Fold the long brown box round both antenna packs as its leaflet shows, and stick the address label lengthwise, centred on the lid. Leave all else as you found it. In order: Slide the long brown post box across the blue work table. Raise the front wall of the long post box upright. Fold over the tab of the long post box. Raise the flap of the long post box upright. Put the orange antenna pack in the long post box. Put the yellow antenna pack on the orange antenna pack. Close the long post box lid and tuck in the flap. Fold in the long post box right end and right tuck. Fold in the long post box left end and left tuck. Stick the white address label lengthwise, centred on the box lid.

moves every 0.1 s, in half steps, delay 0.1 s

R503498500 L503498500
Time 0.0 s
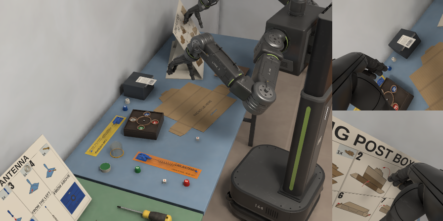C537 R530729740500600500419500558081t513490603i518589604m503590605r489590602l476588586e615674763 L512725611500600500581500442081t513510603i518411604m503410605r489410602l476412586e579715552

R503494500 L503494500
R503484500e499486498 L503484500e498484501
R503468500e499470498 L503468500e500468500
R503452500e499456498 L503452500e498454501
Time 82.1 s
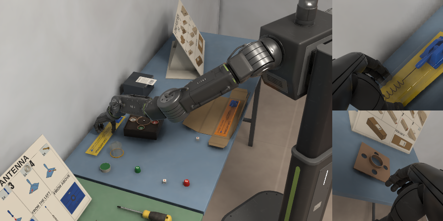C537 R620758682494600507433491574062t512502605i518577606m503576605r490577602l477578591e707685663 L431783594500600500590500457039t513486604i518434606m503435605r489436602l477438592e503711537

L508398497503500508500
L516400501503502508500
L528406511504502505500
L557428529502508503500
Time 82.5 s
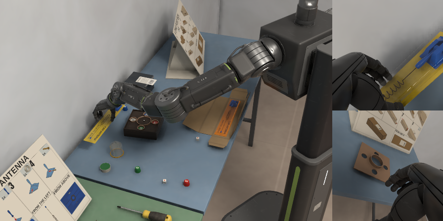C537 R620758682494600507433491574062t512502605i518577606m503576605r490577602l477578591e707685663 L432764594495600502590506457039t513486604i518434606m503435605r489436602l477438592e502704527

L586452547501512502500
L609474560500518500500e500492490
L615486566500518500500e500500500
L618494569502518499500
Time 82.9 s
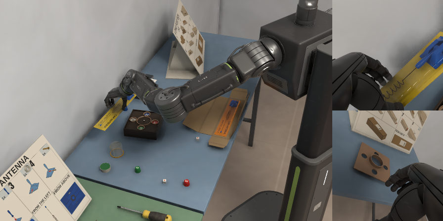C537 R620758682494600507433491574062t512502605i518577606m503576605r490577602l477578591e707685663 L446756603493600503587507451039t513486604i518434606m503435605r489436602l477438592e502700522

L618496569502518499500
L619496567500518497500
L619496567500518497500t499479495r501503500
L619496567502518499500
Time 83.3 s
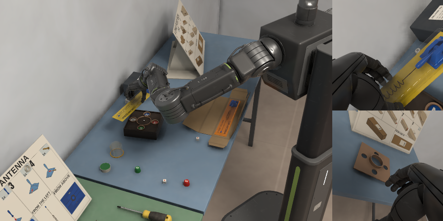C537 R620758682494600507433491574062t512502605i518577606m503576605r490577602l477578591e707685663 L464756613494600504582507443039t513486604i518434606m503435605r489436602l477438592e502702525

L617496567500518500500
L617496567500518500500
L617496567500518500500
L617496567502516499500e514538565
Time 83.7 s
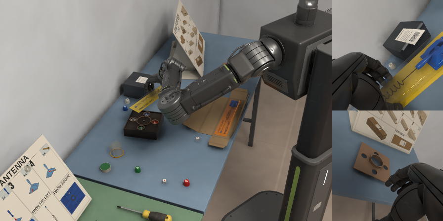C537 R620758682494600507433491574062t512502605i518577606m503576605r490577602l477578591e707685663 L484755625494600504575507435039t512486604i518434606m503435605r490435602l477438592e504710532

L617496567500516497500
L617496567499518498500
L617496567500518500500
L617494567502518499500e524526585
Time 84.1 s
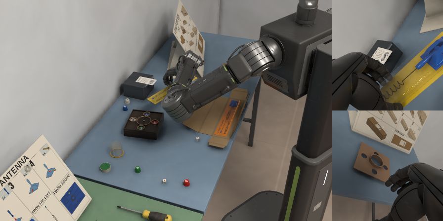C537 R620758682494600507433491574062t512502605i518577606m503576605r490577602l477578591e707685663 L507755639495600505568507427039t512486604i518434606m503435605r490435602l477438592e507717544

L610494562502516499500e505496586
L577496542502512499500e494480565
L537498519500506500500
hold
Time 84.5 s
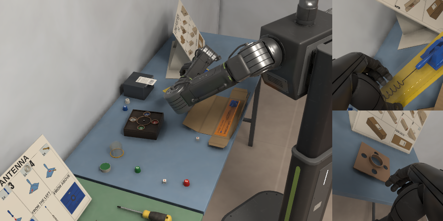C537 R620758682494600507433491574062t512502605i518577606m503576605r490577602l477578591e707685663 L524754650495600505561507421039t512486604i518434606m503435605r490435602l477438592e509718558

Lt502479495i499513497
hold
hold
hold
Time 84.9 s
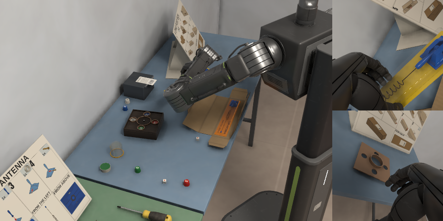C537 R620758682494600507433491574062t512502605i518577606m503576605r490577602l477578591e708685663 L524754650496600505561507421039t512486604i518435605m503435605r490435602l477438592e508717559

hold
L499498496
hold
hold
hold
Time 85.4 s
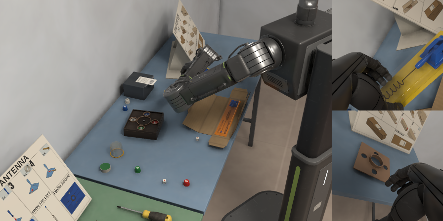C537 R620758682494600507433491574062t512502605i518577606m503576605r490577602l477578591e708685663 L524754649496600505561507421039t512486604i518434605m503435605r490435602l477438592e508717559

hold
B497497507
B492492520
B486486535
B482481548
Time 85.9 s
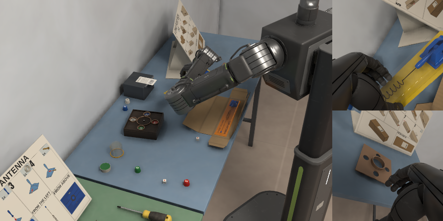C537 R619758682494600506431491572062t512502605i518577606m503576605r490577602l477578591e707685665 L524754647496600505563507422039t512486604i518434605m503435605r490435602l477438592e510717556

B478476559
B475472568
B473469574
B472469576
